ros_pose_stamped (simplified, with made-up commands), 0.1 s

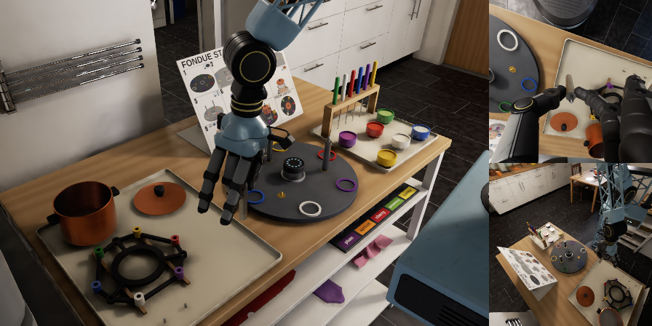R 544 111 173, 0 5 -100, -15 99 5, 11, tips 0 -18 175, 30 106 172, 0 16 177, -30 98 175. Camera 71 637 727, 55 -61 -57, -74 -67 0
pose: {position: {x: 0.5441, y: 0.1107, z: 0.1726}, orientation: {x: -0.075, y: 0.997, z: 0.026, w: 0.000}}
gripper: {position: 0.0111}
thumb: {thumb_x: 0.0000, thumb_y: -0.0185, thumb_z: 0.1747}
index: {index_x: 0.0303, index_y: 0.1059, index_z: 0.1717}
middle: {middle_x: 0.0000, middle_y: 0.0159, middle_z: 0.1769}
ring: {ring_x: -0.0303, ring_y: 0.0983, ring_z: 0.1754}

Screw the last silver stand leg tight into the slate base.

pose: {position: {x: 0.5503, y: 0.0733, z: 0.1748}, orientation: {x: -0.226, y: 0.974, z: 0.022, w: 0.000}}
gripper: {position: 0.0000}
thumb: {thumb_x: 0.0000, thumb_y: 0.0016, thumb_z: 0.1657}
index: {index_x: 0.0303, index_y: 0.1080, index_z: 0.1702}
middle: {middle_x: 0.0000, middle_y: -0.0157, middle_z: 0.1609}
ring: {ring_x: -0.0303, ring_y: 0.0989, ring_z: 0.1750}
